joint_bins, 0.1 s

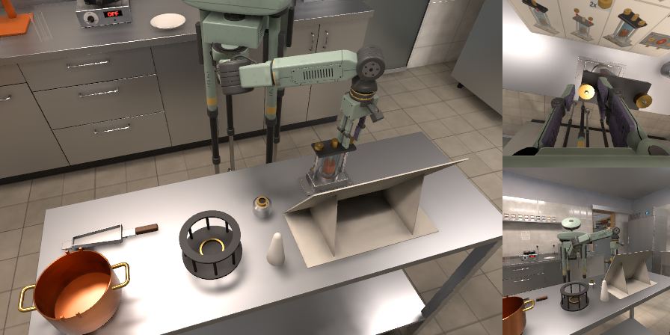R joints -14 117 -82 77 -65 102 55, 529 459 188, 0 0 -100, 65 -76 0, 38. Torso joints 617. Base. Camera 1381 363 886, -68 -17 -72, -24 97 0

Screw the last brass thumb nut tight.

128 131 131 124 129 130 126 81 128 128 128 128
